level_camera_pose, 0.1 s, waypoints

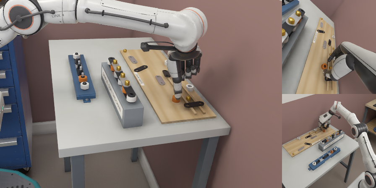R 162 488 873, 15 99 -1, 6 0 100, 21, tips 21 37 176, 22 97 178, 9 61 105, -14 57 94, -31 56 84. Base. Camera 1392, 4 51 86, 100 -8 0
R540622468515599499506500600021t500500500i500500500m500500500r500500500l500500500 B500500500

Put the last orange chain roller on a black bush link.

R540623468515599499507500600022
